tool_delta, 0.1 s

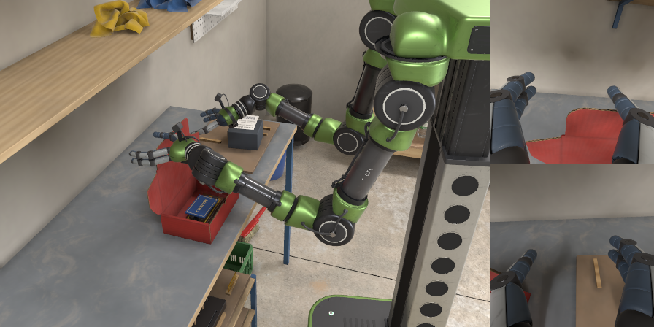R -180 852 1530, -88 43 22, 24 0 97, 110, tips 0 -64 146, 12 63 147, -12 63 147. L -293 722 1184, -94 8 33, 34 0 94, 110, tips 0 64 145, 12 -63 146, -12 -63 147. Base. Camera 1026, -1 55 83, 100 2 0

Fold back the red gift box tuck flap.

R500500499500500500501t500500500i500500500m500500500 L491500470500508500501t500501500i500500500m500500500 B500500500
